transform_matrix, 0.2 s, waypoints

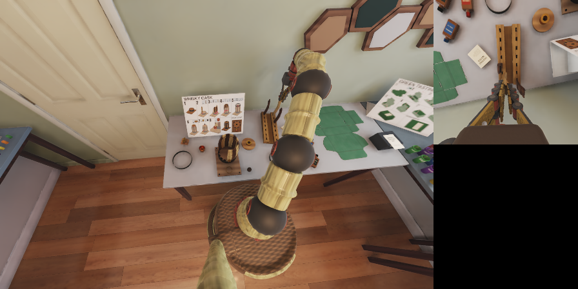R 666 -461 239, 0 0 -100, 34 94 0, 6. Base. Camera 43 166 946, 48 -13 -87, -26 -97 0
matrix: -0.942 0.337 0.001 0.666 0.337 0.942 -0.002 -0.461 -0.002 -0.001 -1.000 0.239; gripper: 0.006
base: 0.000 0.000 0.000

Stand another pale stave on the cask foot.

matrix: -0.979 0.202 0.000 0.668 0.202 0.979 -0.001 -0.416 0.000 -0.001 -1.000 0.252; gripper: 0.000
